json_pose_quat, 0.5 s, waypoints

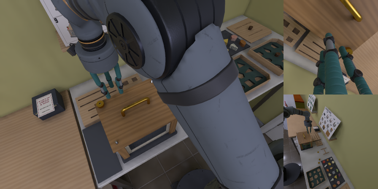R 537 251 242, 0 0 -100, -100 8 0, 39. Base. Camera 192 273 670, 53 -19 -82, -46 -89 -9
{"arm": {"position": [0.537, 0.251, 0.242], "rotation": [0.000, 0.677, -0.736, -0.002], "gripper": 0.039}, "base": [0.000, 0.000, 0.000]}

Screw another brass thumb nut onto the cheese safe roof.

{"arm": {"position": [0.549, 0.131, 0.241], "rotation": [0.000, 0.879, -0.478, -0.003]}}
